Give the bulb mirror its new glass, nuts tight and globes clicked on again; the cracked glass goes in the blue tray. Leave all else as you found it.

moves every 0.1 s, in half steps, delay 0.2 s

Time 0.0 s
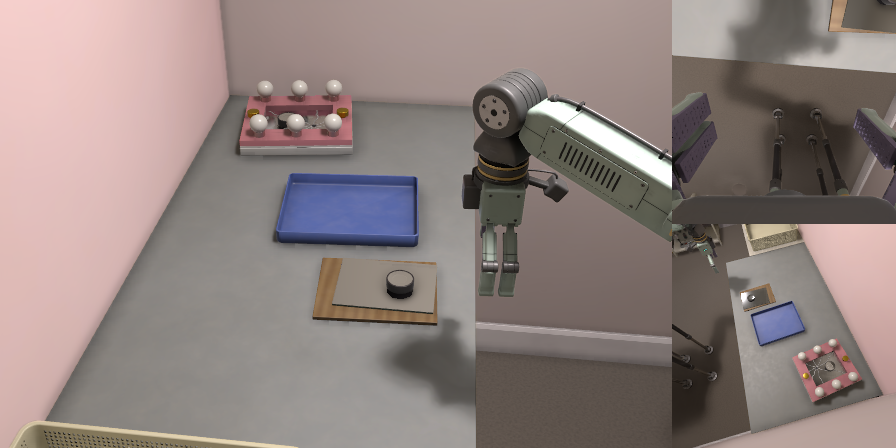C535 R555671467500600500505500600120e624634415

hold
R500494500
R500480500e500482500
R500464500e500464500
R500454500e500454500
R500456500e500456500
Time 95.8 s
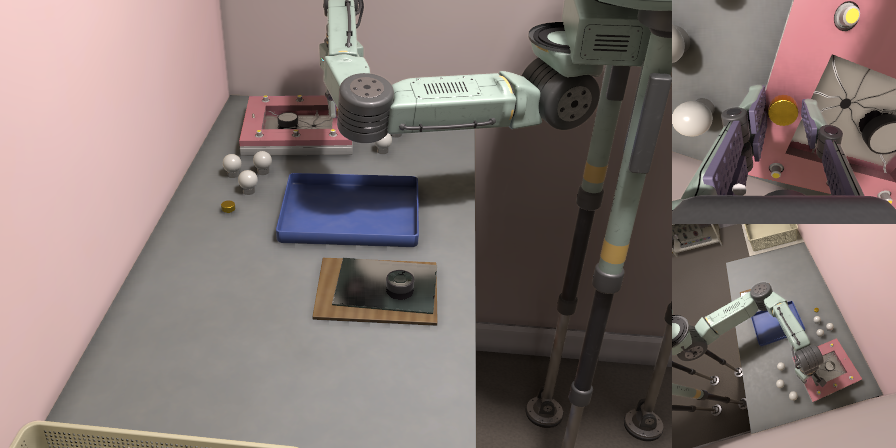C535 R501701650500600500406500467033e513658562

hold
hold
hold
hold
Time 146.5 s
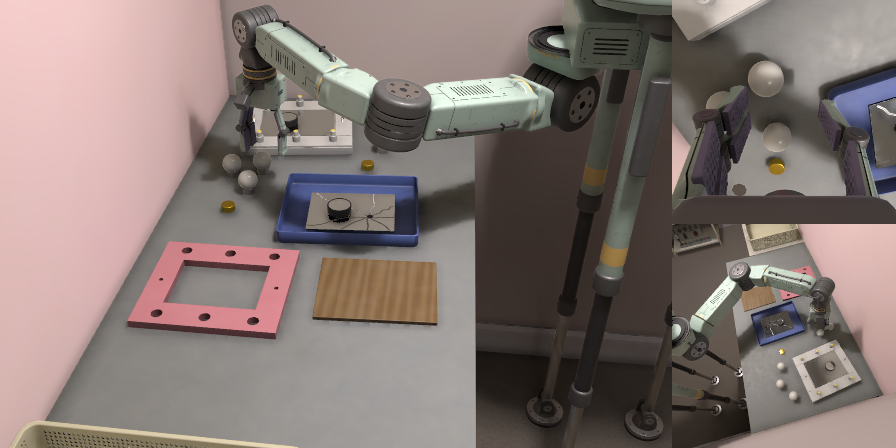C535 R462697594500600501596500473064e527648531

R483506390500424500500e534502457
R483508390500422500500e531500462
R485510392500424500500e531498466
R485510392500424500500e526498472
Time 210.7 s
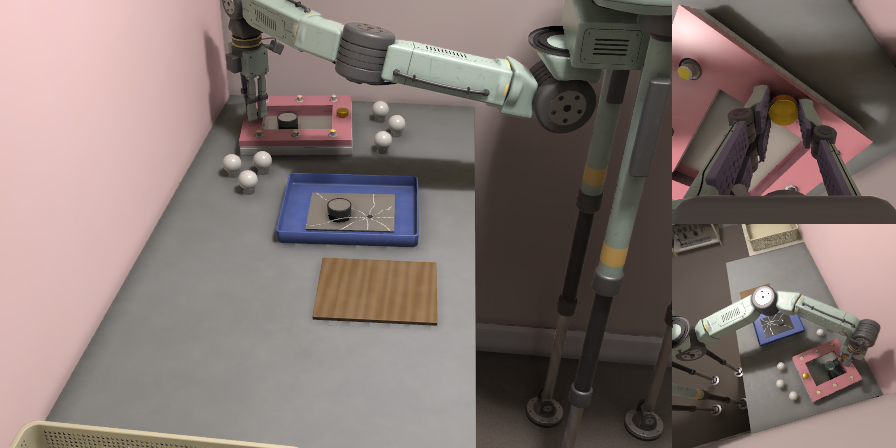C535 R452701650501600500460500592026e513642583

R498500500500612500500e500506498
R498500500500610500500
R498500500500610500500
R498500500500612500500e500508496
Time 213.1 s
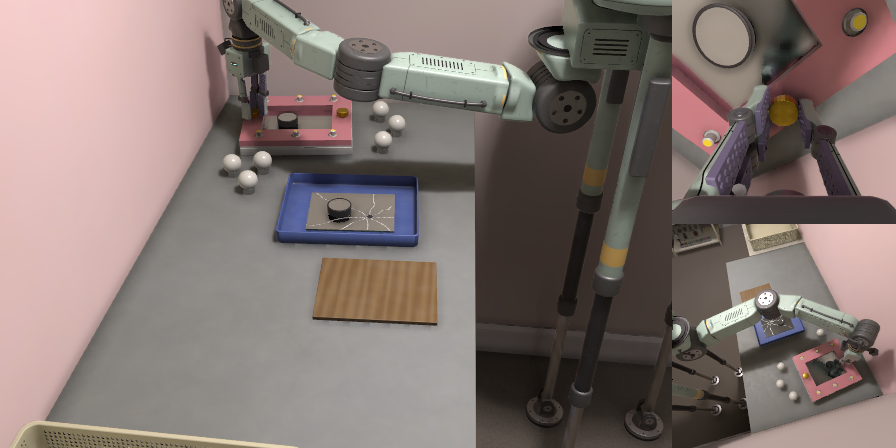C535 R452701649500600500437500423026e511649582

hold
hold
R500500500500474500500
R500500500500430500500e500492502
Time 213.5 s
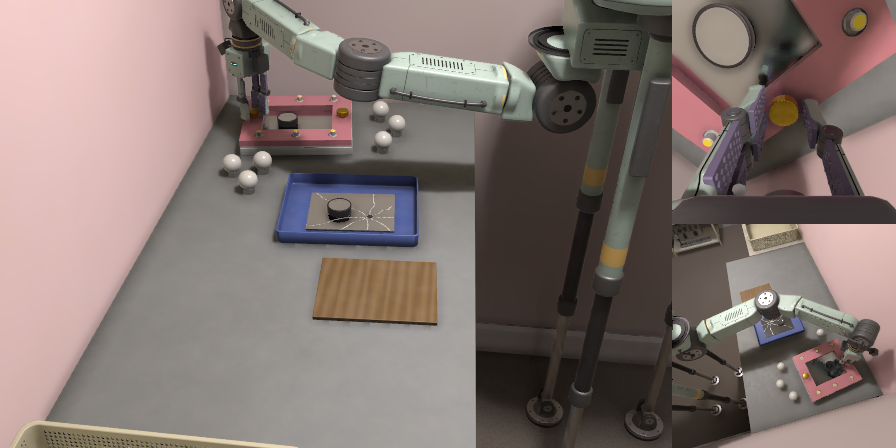C535 R452701649500600500436500423034e511649582

R500500500500400500500
R500498500500392500500
R500500500500388500500e500496502
R500500500500390500500
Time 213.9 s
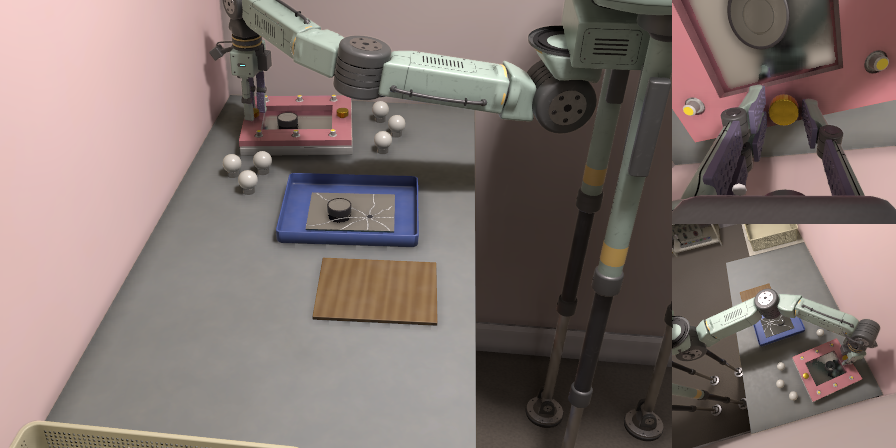C535 R452701649500600500486500401034e511648582

R500500500500390500500e502492500
R500502500500390500500
R500500500500388500500e502492500
R500498500500390500500
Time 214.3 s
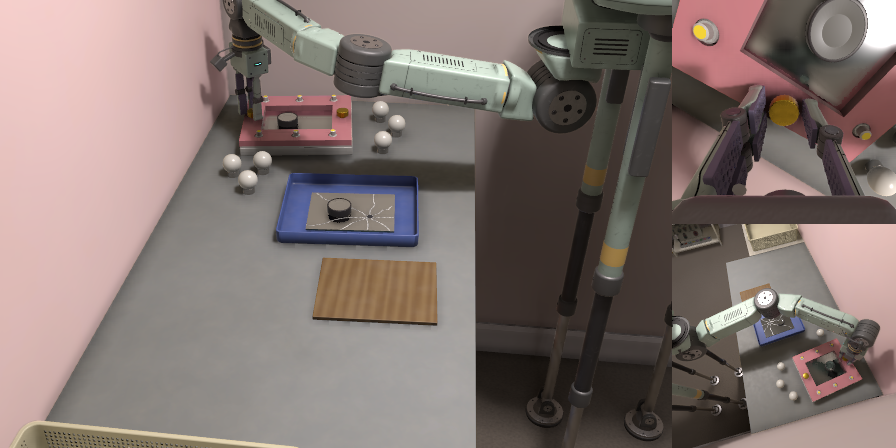C535 R452701649500600500571500430034e512647582

R500498500500390500500e502490502
R500500500500388500500
R500500500500388500500
R500502500500388500500e502494500
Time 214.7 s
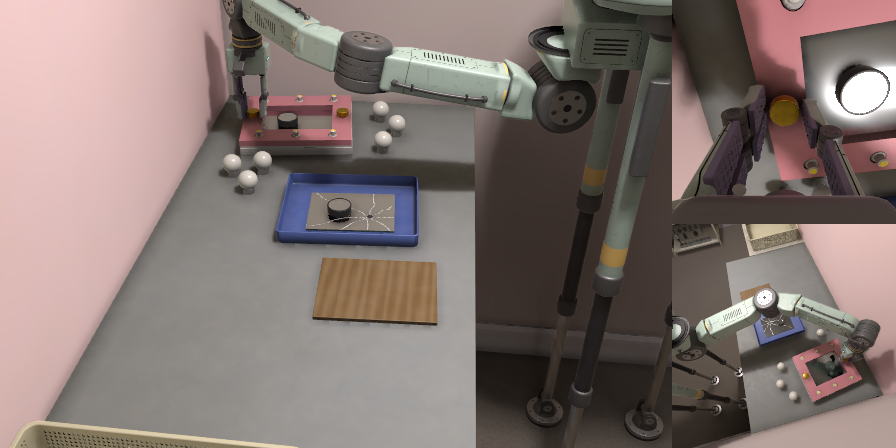C535 R452701649500600500600500505034e512645583

R500502500500388500500
R500498500502390500500e500490500
R500498500502390500500
R500500500500390500500e502490502
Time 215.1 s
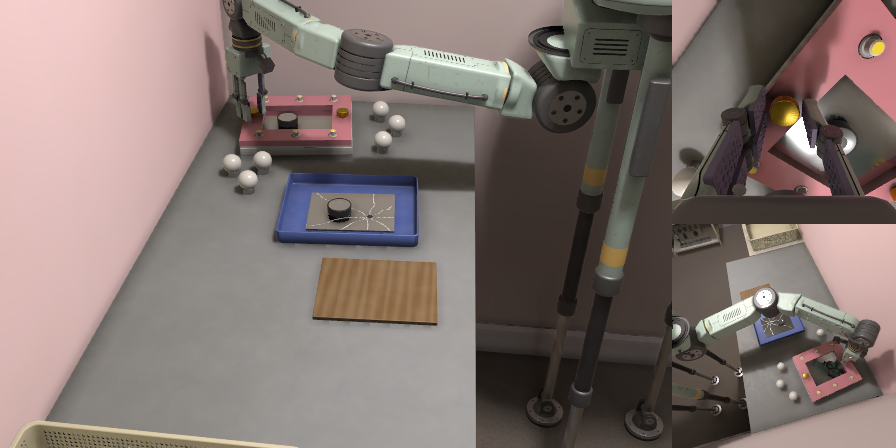C535 R452701650500600500563500577034e512644583

R500502500500388500500
R500500500500386500500
R500500500500388500500e502492502
R500500500500388500500
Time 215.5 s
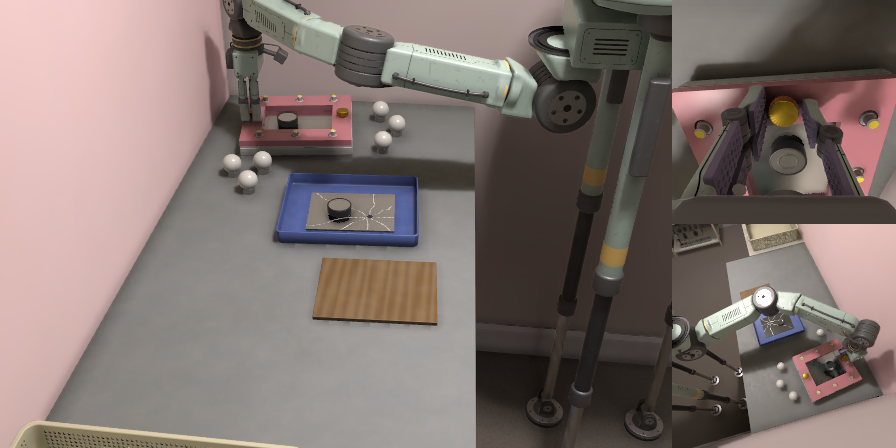C535 R452701649500600500486500599034e512643583

R500498500502388500500e502486500
R500500500502390500500
R500500500500388500500e502488506
R500500500500388500500
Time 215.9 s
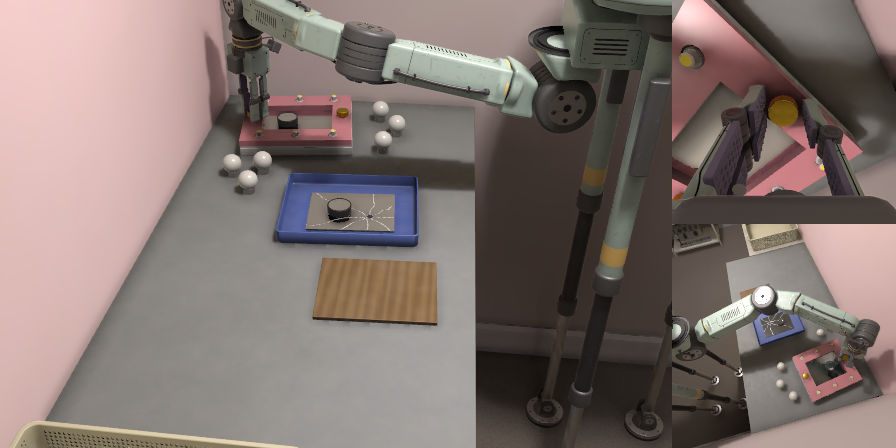C535 R452701649500600500423500564034e513641583

R500498500500388500500e504486504
R500500500500390500500
R500500500500416500500
R500500500500458500500
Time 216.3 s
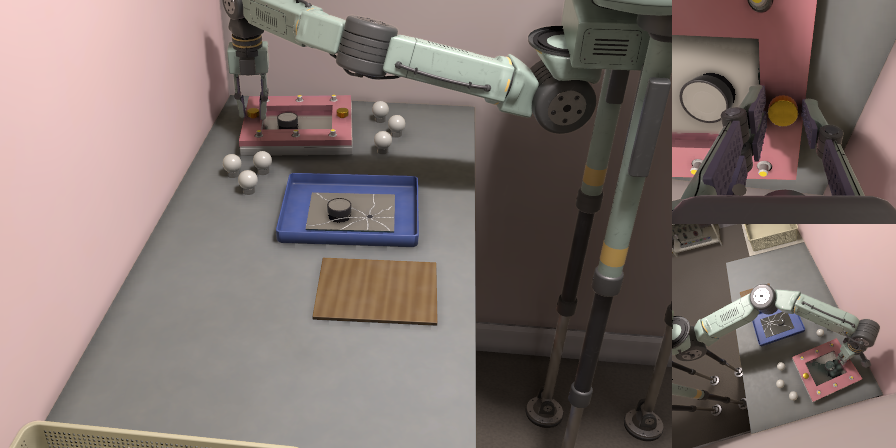C535 R452701649500600500403500476034e514638584

hold
hold
R500500500500500500489
hold
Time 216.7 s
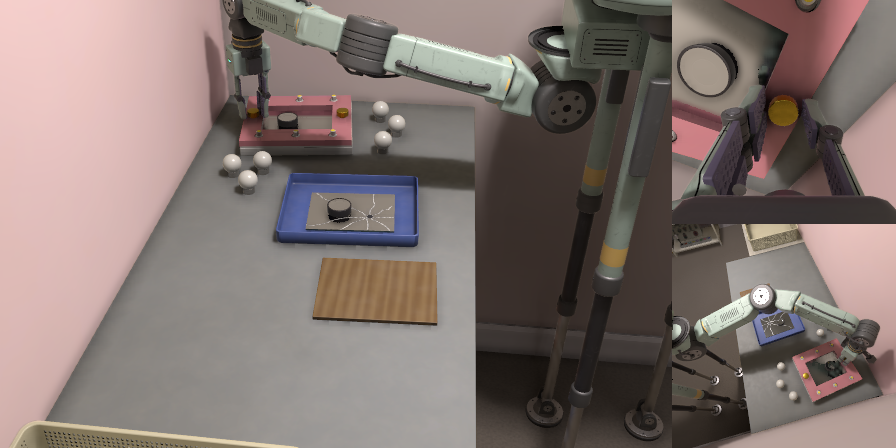C535 R452701649500600500409500458034e514638584

hold
hold
hold
hold
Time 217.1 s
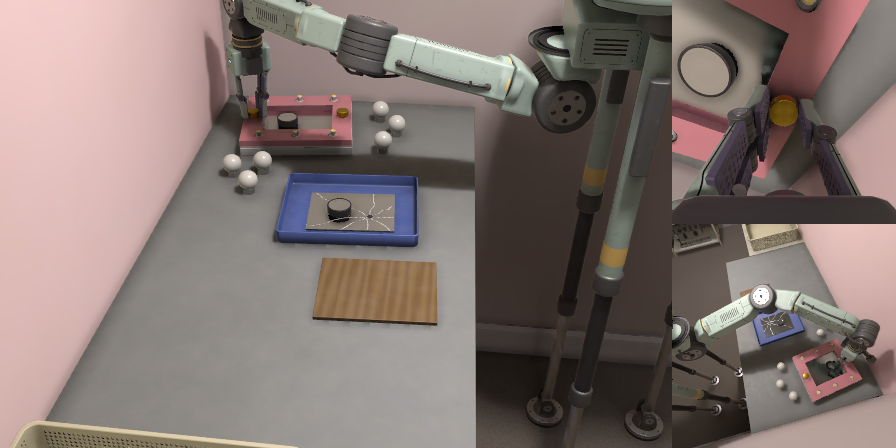C535 R452701649500600500409500458026e514638584

R498500500500524500500e502496500
R498500500500570500500
R498500500500602500500
R500500500500610500500e498510496
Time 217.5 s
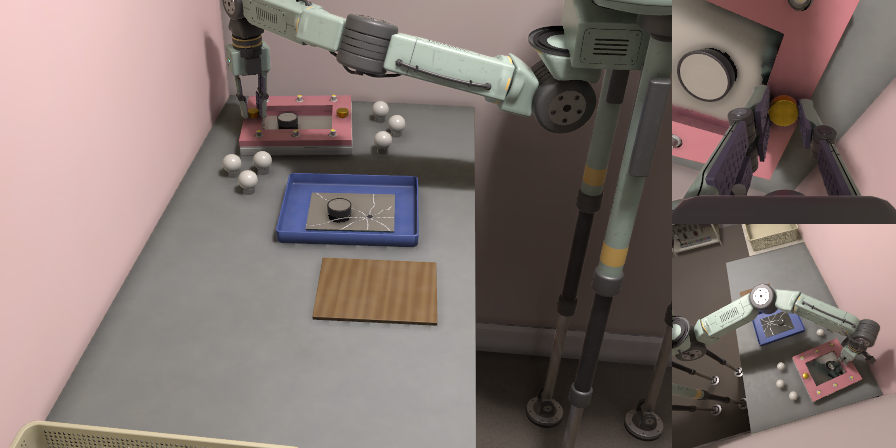C535 R452701649500600500402500481026e514638584

R500500500500612500500
R500500500500610500500e498508498
R498500500500610500500
R498500500500610500500e500506498
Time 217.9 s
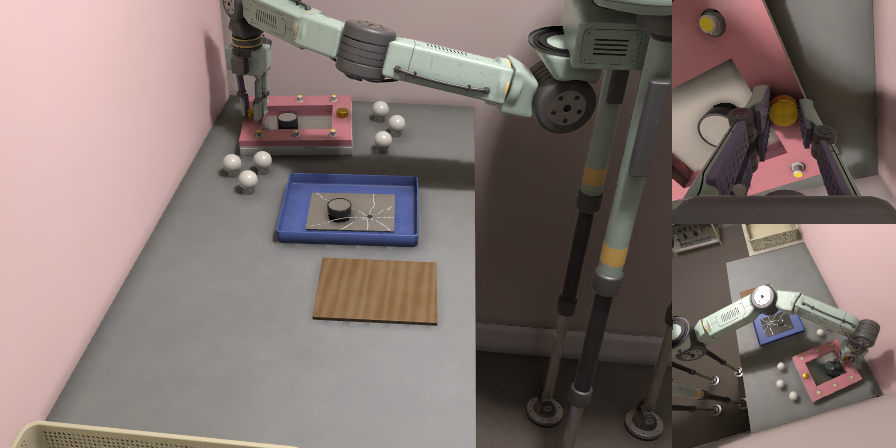C535 R452701649500600500420500560026e513641583

R498500500500610500500
R498500500500612500500
R498500500500610500500e500508496
R498500500500610500500
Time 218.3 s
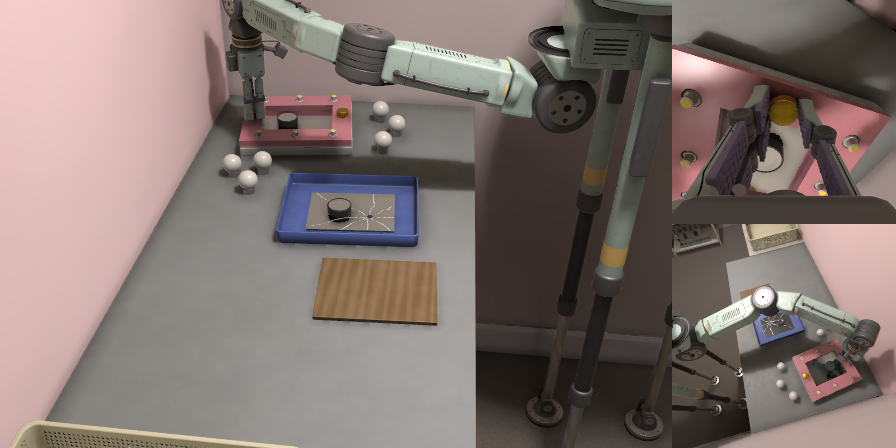C535 R452701650501600500490500599026e512643583

R498500500500610500500
R498500500502612500500e498506498
R498500500502610500500
R498500500500612502500
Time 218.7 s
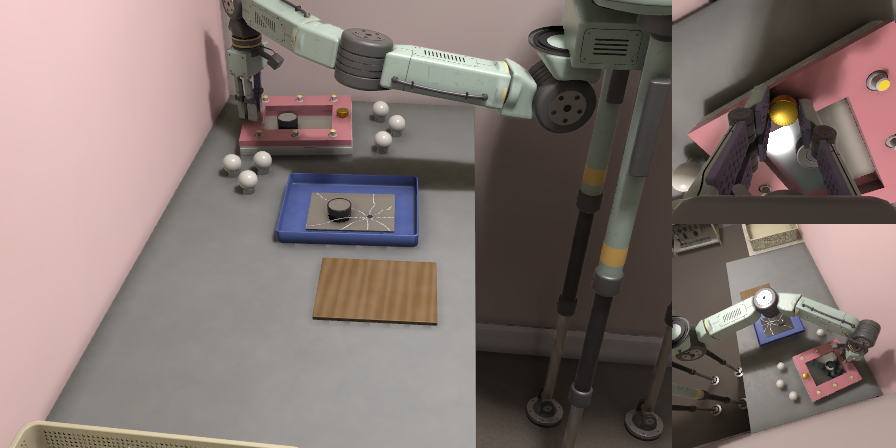C535 R452701649501600500566500575026e512645583

R498500500500610502500e498506498
R498500500500610500500
R498500500500612500500e500502500
R498500500500612500500
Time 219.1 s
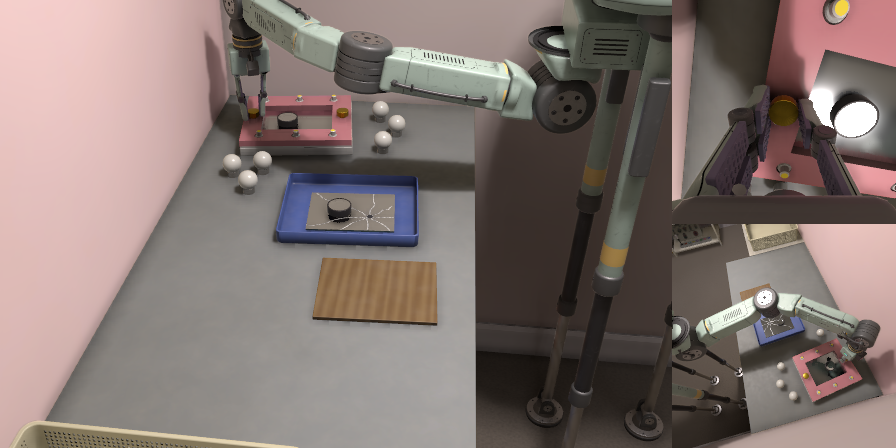C535 R452701649500600499599500512026e512646583

R498500500500612500500e500502498
R498500500500610500500
R498500500500610500500
R498500500500612500500e500504498
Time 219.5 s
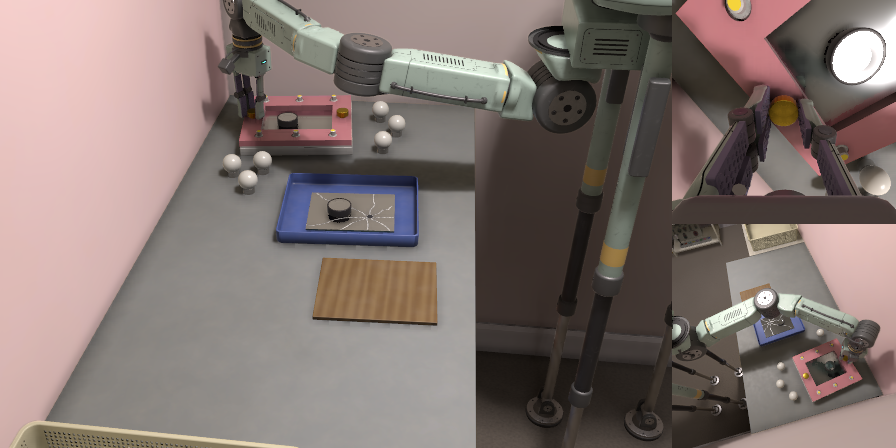C535 R452701649500600499569500427026e512647582

R498500500500612500500
R498498500500610500500e500502500
R498498500500610500500
R498498502500612500500e500504502
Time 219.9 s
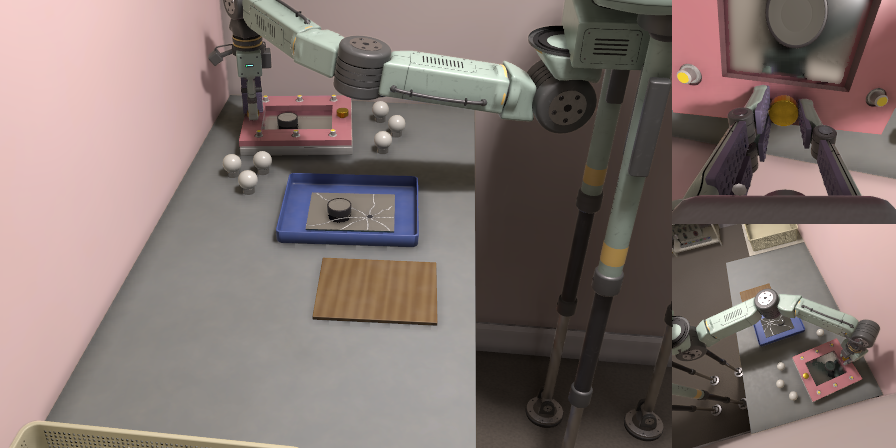C535 R452701649500600500492500400026e511648582

R498498502500588500500
R498498502500540500500
hold
hold
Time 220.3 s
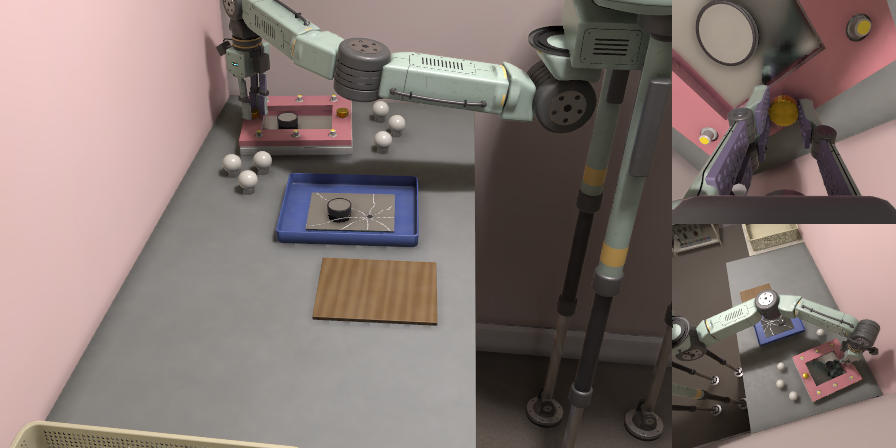C535 R452701649500600500437500422026e511649582

R498498500502500502508
hold
hold
hold
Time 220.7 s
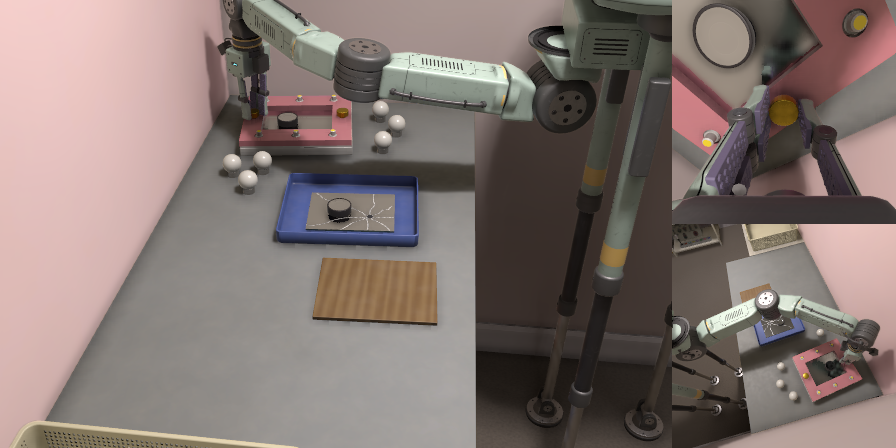C535 R452701649500600500437500423028e511649582

R502500500500492500500
R502500500500454500500e500492502
R500500500500412500500
R500500500500392500500
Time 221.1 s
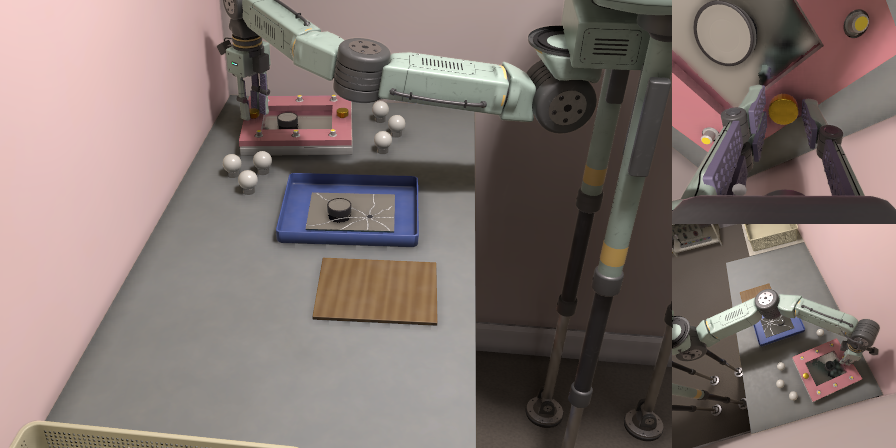C535 R452701649499600500449500414034e511649582

R500502500500388498500e500496506
R500502500500388498500
R500498500500390500500e502490500
R500500500500390500500
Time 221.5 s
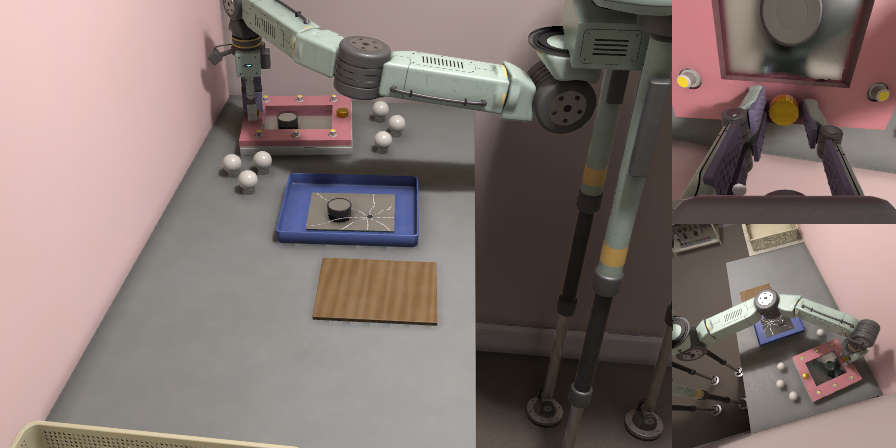C535 R452701649500600500528500404034e511648582

R500500500500388500500
R500500500500388500500e502492500
R500500500500390500500
R500498500500390500500
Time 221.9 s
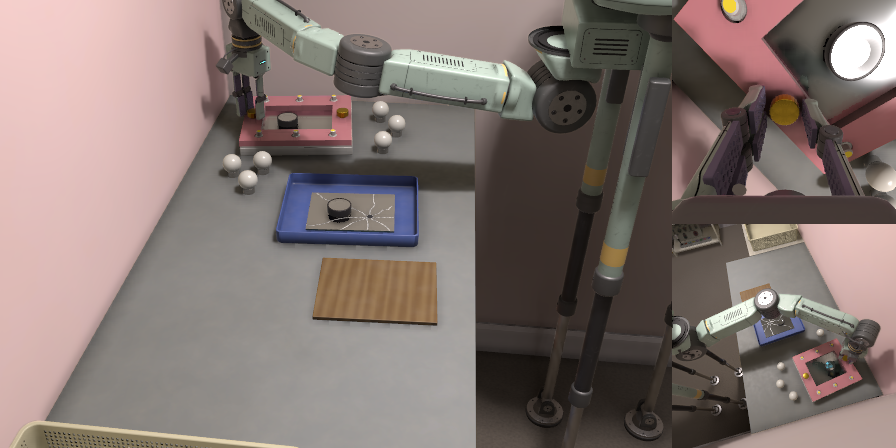C535 R452701649500600500590500456034e512647582

R500500500500390500500e502492500
R500500500500388500500
R500500500500388500500
R500502500500390500500e502492500
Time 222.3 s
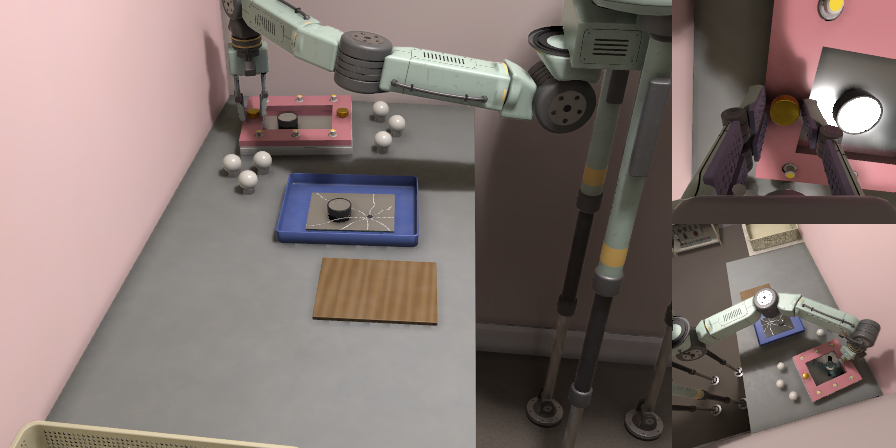C535 R452701649500600500593500537034e512645583

R500500500500390500500
R500498500500390500500e502490502
R500500500500390500500
R500500500500388500500e502490502
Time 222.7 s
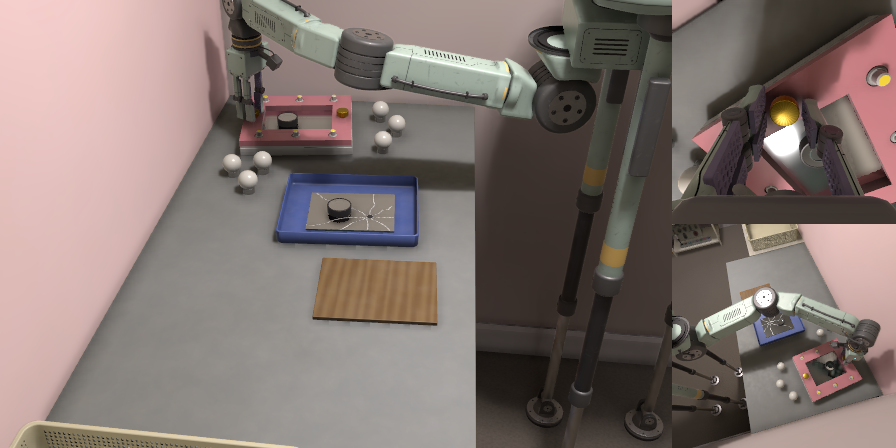C535 R452701649500600500536500593034e512644583

R500500500500386500500
R500500500500388500500e502490502
R500500502500388500500
R500498502500390500500e504490500
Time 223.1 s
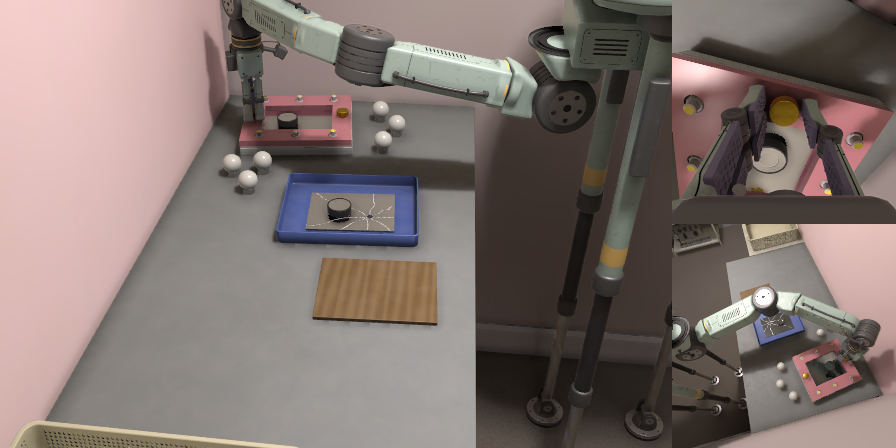C535 R452701649501600500455501589034e513642583

R500500500500390500500
R500500500500392500500e504488500
R500500500500388500500
R500500500500390500500e506486498
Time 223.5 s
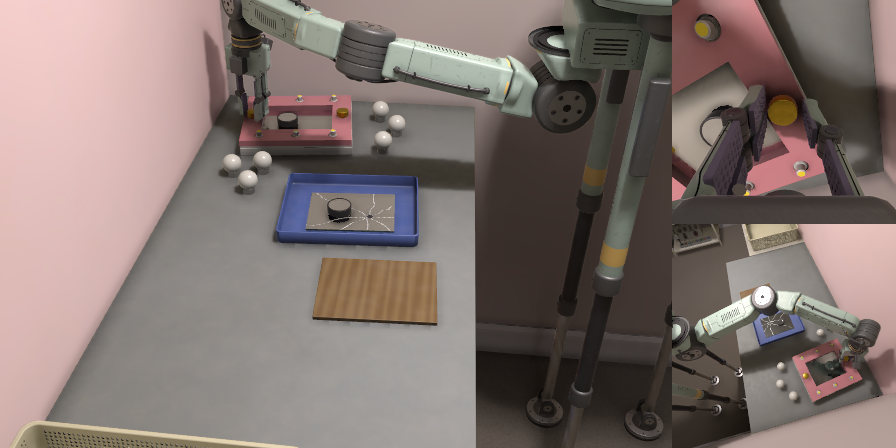C535 R452701650501600500404501527034e513640584

R500500500500396500500
R500500500500436500500
hold
hold
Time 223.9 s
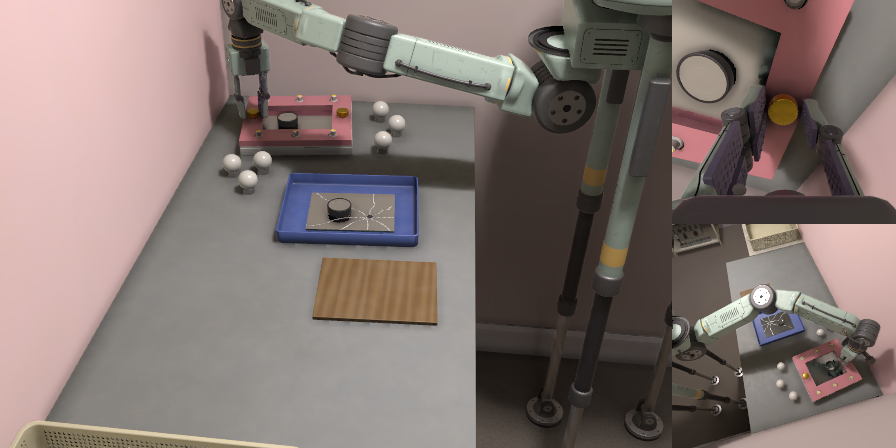C535 R452701650500600500409501460034e514638584

R500500500500500502490
hold
R500500498500500500500
hold
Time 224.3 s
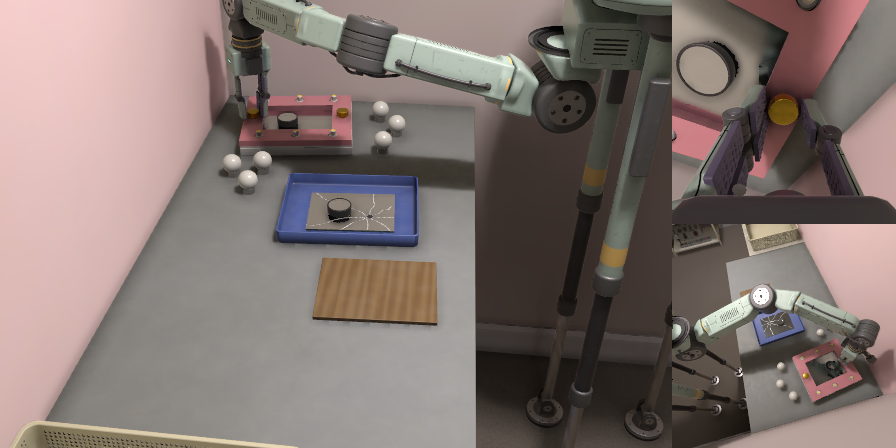C535 R452701650500600500409500458027e514638584

hold
R500500500500500500497
R500500500500508500500
R500500500500546500500
R500500498500588500500e498504498
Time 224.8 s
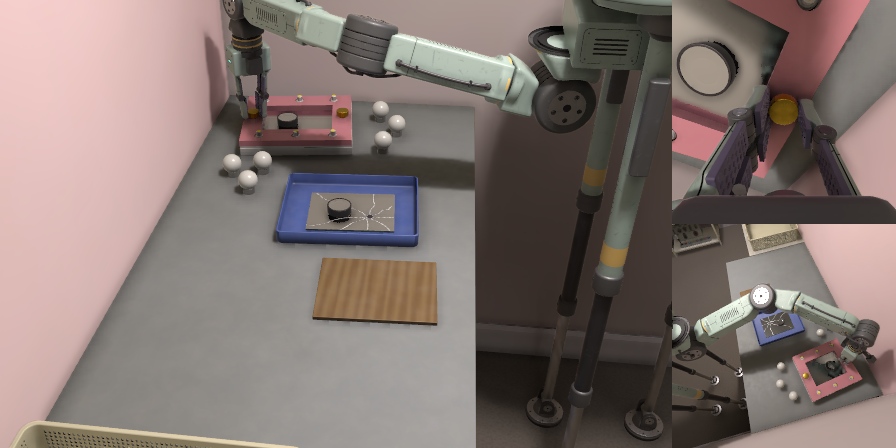C535 R452701650500600500409500459026e514638584

R500500498500608500500
R500500498500610500500
R498500498500610500500e496512502
R498500498498610500500
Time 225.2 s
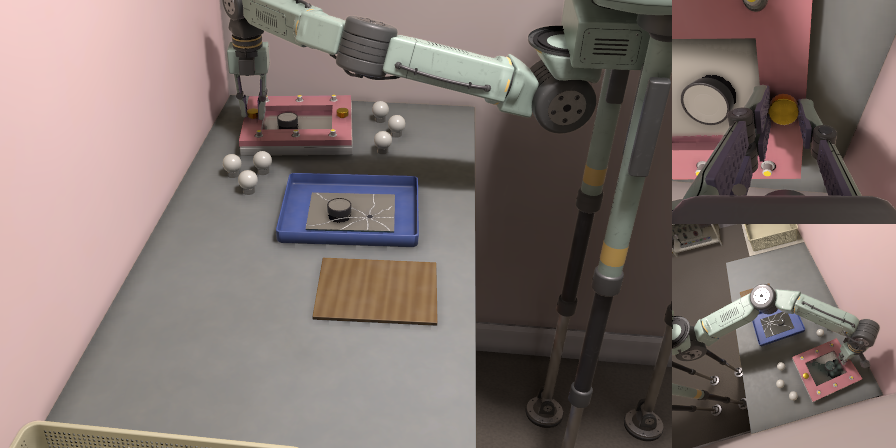C535 R452701650500600501402500522026e513640583

R498500498500612500500e498508502
R498500500500610500500
R498500500500612502500
R498500500500612502500e498506500
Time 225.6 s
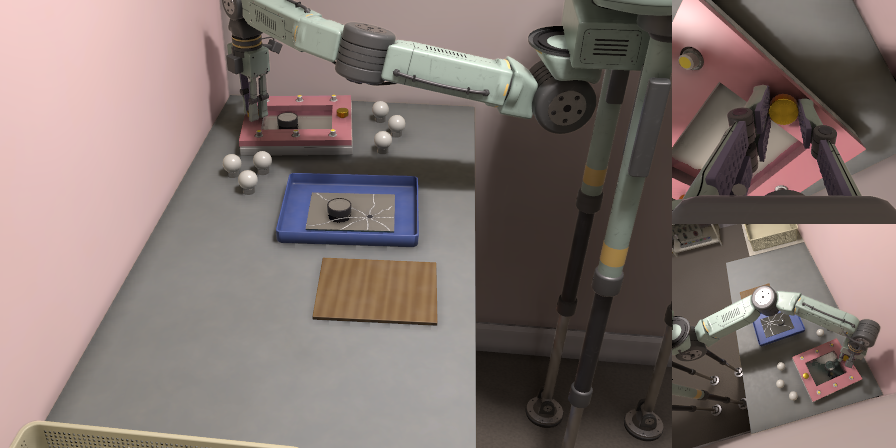C535 R452701650501600500441500581026e513642583

R498500500500610500500
R496498500500610500500e500504502
R498498500500610500500
R498498500502612502500
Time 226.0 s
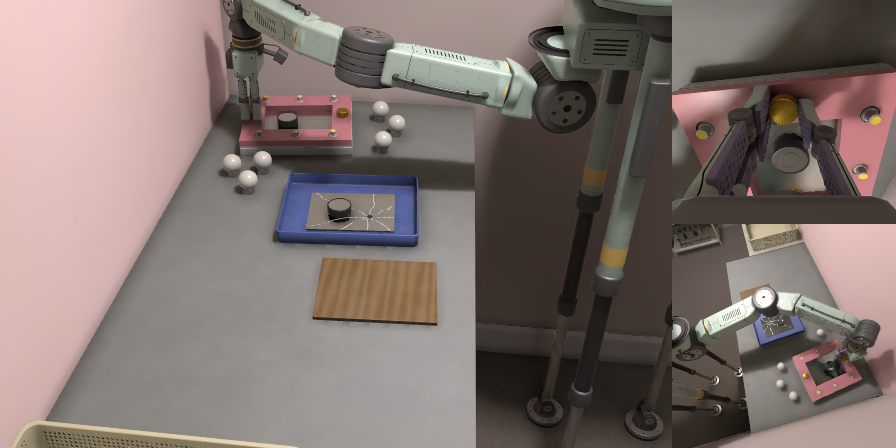C535 R452701649501600500521500598026e512644583

R498498500502610502500e496506498
R498498500500610500500
R498498502500612500500e500500504
R498498502500612500500
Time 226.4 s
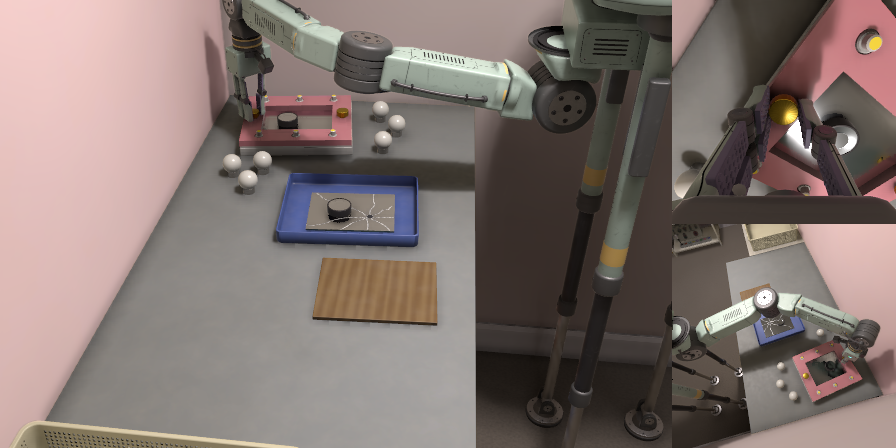C535 R452701649501600499591500543026e512646583

R498498502502610500500
R498498502502612500500e500502496
R498498502502614500500
R498498502500612502500
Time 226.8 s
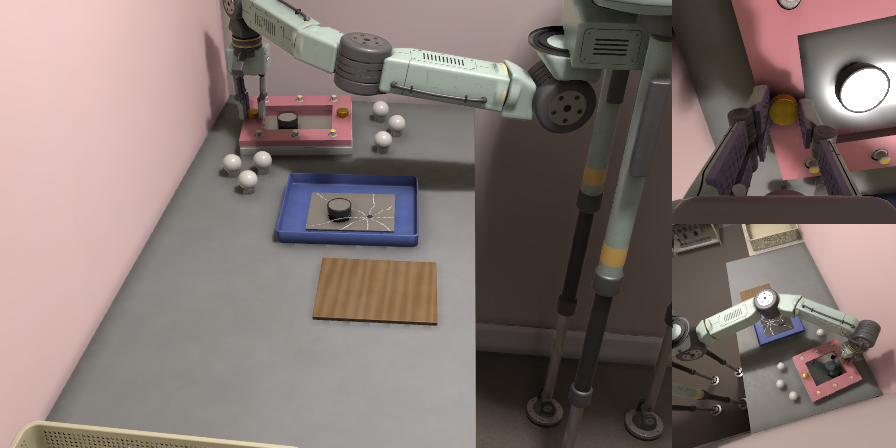C535 R452701649501600499592499461026e512647583

R500498502500610502500e500502496
R500498502500602500500
R500498502500566500500
hold
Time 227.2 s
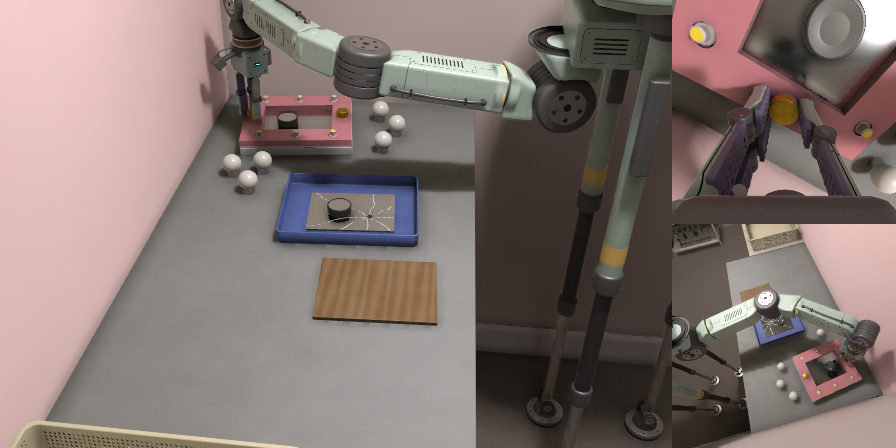C535 R452701649500600499543500410026e512648582

hold
R498500500502500500490
R498500500502500500490
R500498502500500500490
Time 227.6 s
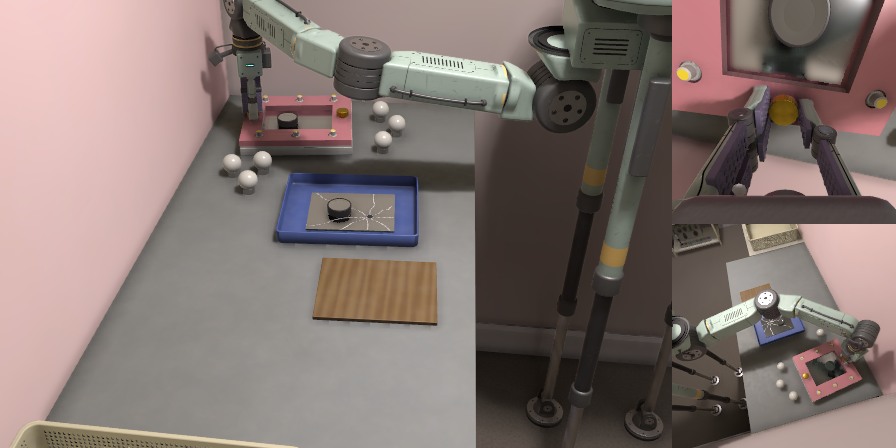C535 R452701649500600499515499401026e511649582

hold
hold
hold
hold
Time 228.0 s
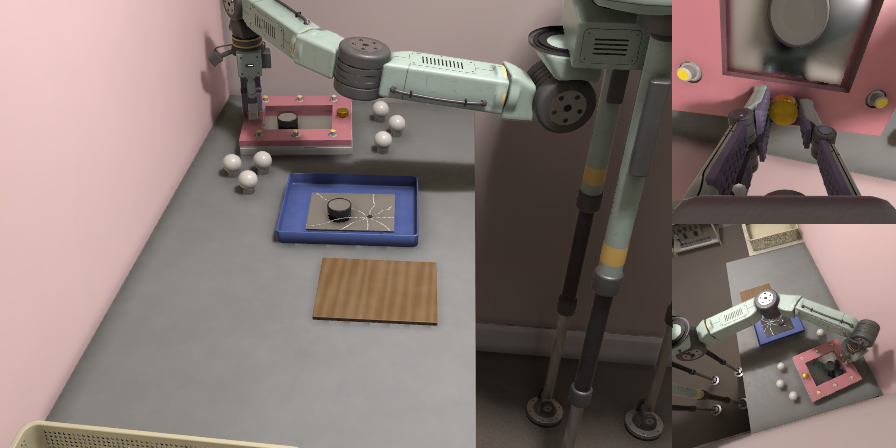C535 R452701649500600500515500401025e511649582

hold
R500506502
R500512502500506500500
R498512502500546500500e500504500
R498512502500588500500e500502498
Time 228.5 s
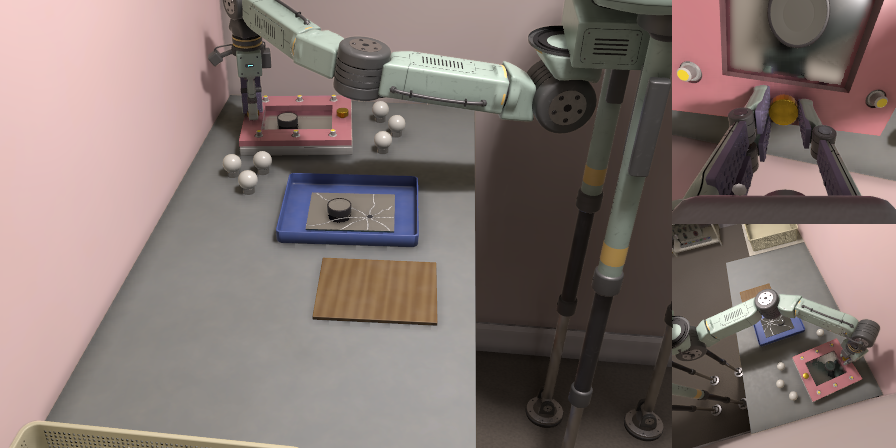C535 R452701649500600500514500401025e511649582

R498512502500608500500e500506496
R500512502500606500500e500506496
R500510500502566500500e498506494
R500508500500526500500
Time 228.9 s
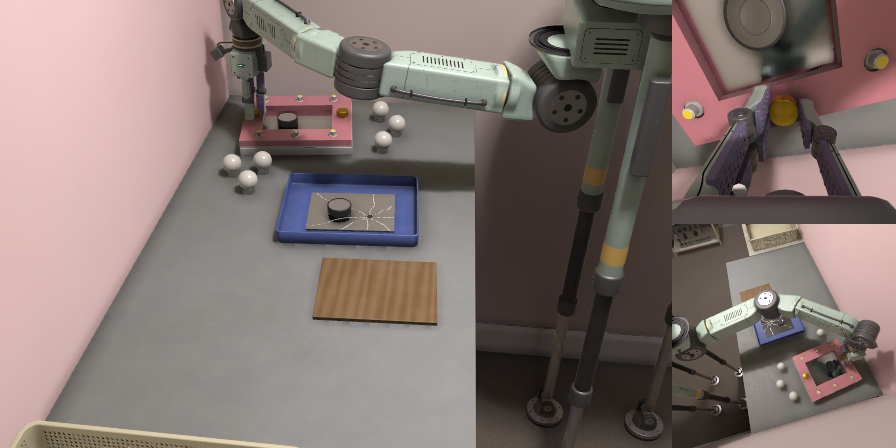C535 R452702649500600500454500411026e511649582

hold
hold
R500508500498502500513
hold
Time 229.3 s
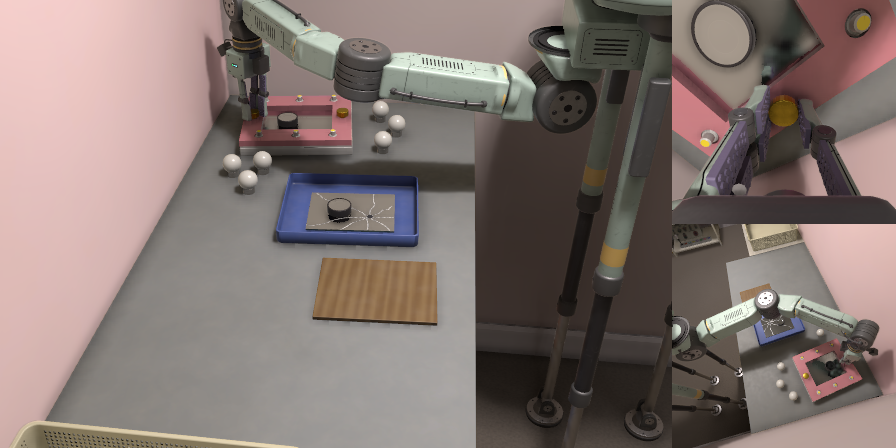C535 R452702649500600501438500422025e511649582

hold
hold
hold
hold
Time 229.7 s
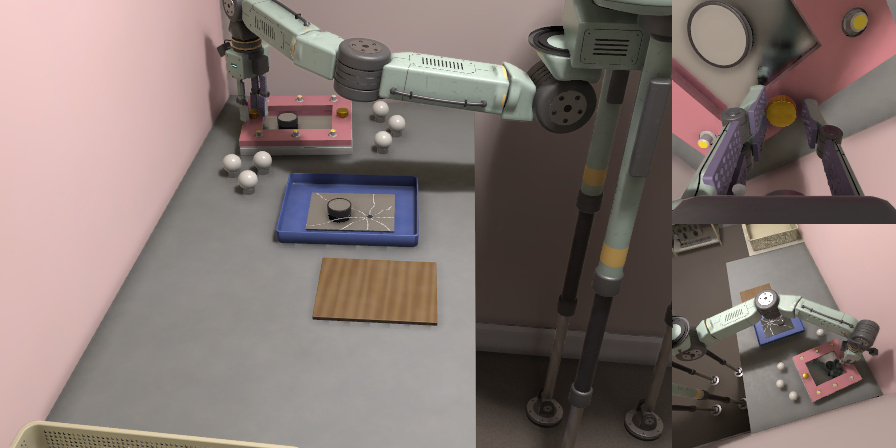C535 R451702649499600500437500422037e511649582

R502486502
R502468500500498498500
R503460488500484500500
R502468472500466500513
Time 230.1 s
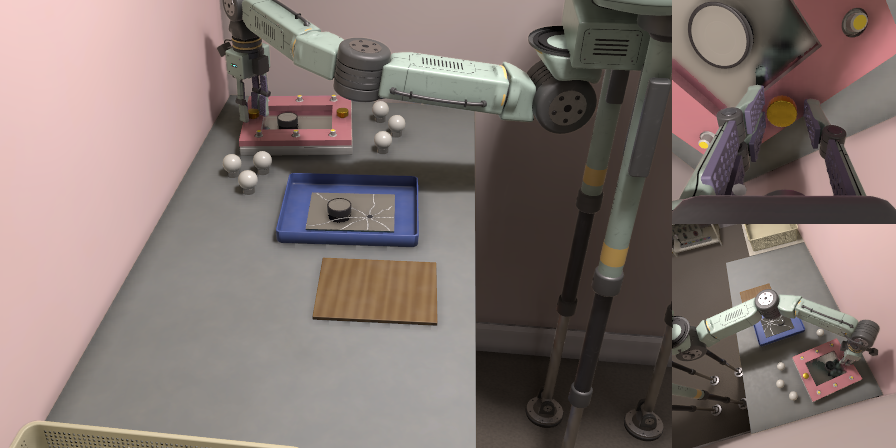C535 R451700649500600500437500422038e512648583

R502478456500440500500e505480458
R502486448500418500500
R503492444500408500500
R503494442500406500500e508488448
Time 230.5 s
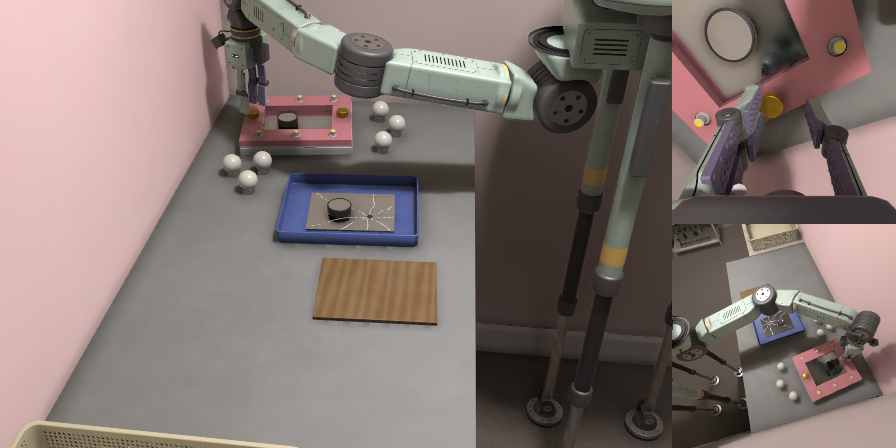C535 R452694644500600500459500409043e512645578

R503496442500408500500e510484451
R503496442500408500500e512492449
R503498442500408498500e514494451
R503500440500406498500e514488455
